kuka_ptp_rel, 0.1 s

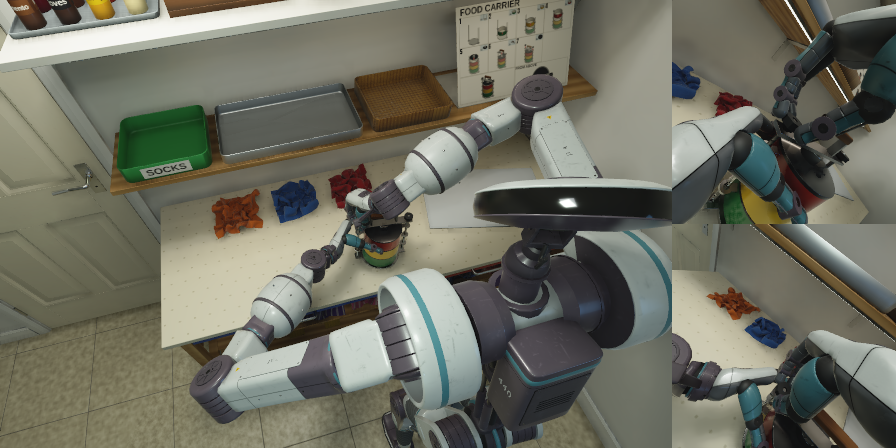R joints 113 16 -110 122 48 -76 104, 531 146 1020, 0 0 -100, 97 22 0, 18, tips 22 36 153, 34 74 154, 8 76 155. L joints 29 59 -47 114 137 -14 -11, 526 89 935, -13 -96 -26, -99 13 0, 116, tips 21 11 152, 29 -127 155, 6 -124 155. Torso joints 530. Base. Camera -160 389 2036, 56 -14 -81, -27 -96 -2

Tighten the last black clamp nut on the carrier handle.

R: PTP_REL {A1 0.06, A2 -0.96, A3 0.16, A4 -0.40, A5 1.01, A6 -2.35, A7 3.60}
R: GRIP(3.3)
L: PTP_REL {A1 0.07, A2 0.07, A3 0.03, A4 0.10, A5 0.00, A6 0.03, A7 0.04}
L: GRIP(101.4)
